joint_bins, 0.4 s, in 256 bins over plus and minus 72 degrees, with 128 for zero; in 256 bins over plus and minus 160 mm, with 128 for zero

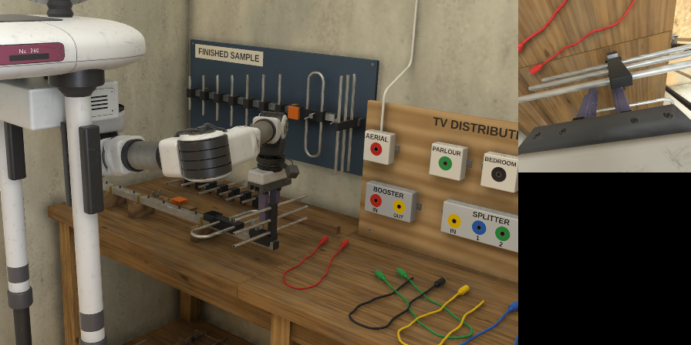R joints 94 100 -87 122 -80 87 -65, 585 -214 109, 0 1 -100, -100 -5 0, 26. Torso joints 648. Base. Camera -581 -1287 665, 70 66 -27, 69 -72 3

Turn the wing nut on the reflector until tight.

133 128 130 136 129 128 131 43 128 128 128 128
